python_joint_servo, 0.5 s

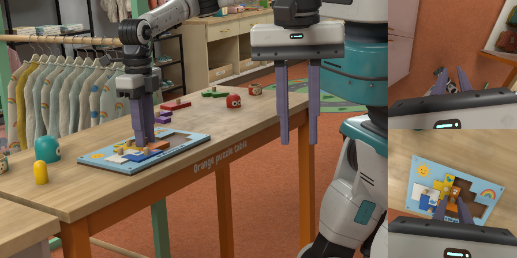R joints 82 33 -94 79 -95 81 -92, 535 -188 31, 0 0 -100, -66 -75 0, 29. L joints 127 77 -121 119 -80 91 105, 369 362 173, 0 0 -100, 91 -42 0, 29. Torso joints 354. Camera 692 1131 430, -20 -94 -28, -97 23 -7
right.servo_j([1.430, 0.571, -1.633, 1.379, -1.659, 1.410, -1.603])
right.gripper.move(0.029)
left.servo_j([2.220, 1.338, -2.111, 2.070, -1.400, 1.587, 1.834])
left.gripper.move(0.029)
torso.move(0.354)

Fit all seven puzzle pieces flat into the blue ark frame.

right.servo_j([1.484, 0.677, -1.607, 1.498, -1.630, 1.472, -1.538])
left.servo_j([2.221, 1.338, -2.111, 2.070, -1.400, 1.587, 1.835])
